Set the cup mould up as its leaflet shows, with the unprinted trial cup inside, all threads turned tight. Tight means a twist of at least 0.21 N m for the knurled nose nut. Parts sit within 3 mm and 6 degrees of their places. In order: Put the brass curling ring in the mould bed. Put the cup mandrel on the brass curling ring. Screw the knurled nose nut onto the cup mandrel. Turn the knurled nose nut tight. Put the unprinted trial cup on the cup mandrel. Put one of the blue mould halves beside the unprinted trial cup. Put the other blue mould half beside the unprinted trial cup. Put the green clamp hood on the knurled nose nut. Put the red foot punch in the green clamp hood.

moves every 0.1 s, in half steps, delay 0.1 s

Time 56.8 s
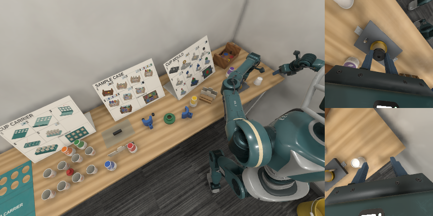C559 R690711432498590543600500506063e742661353 L628720426500600500438500422032e579661369

L501500498500608500500
L501500498500608500500
L501500498498608499500
L501500498498610499500
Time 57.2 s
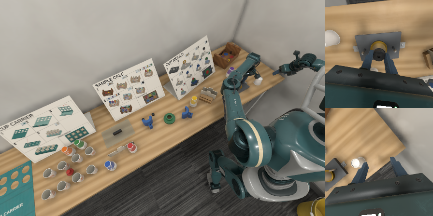C559 R690711432498590543600500506063e742661352 L628720426500600500401500489032e579661369

L501500498500602500500
L501500498500564500500
hold
L501500498500504500500
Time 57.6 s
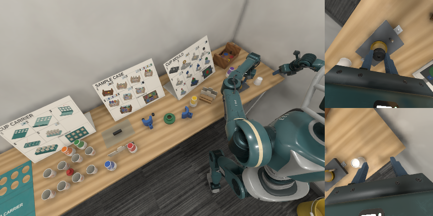C559 R690711432498590543600500506063e742661352 L628720426500600500411500545032e579660369

hold
L501500498498500499510
hold
hold
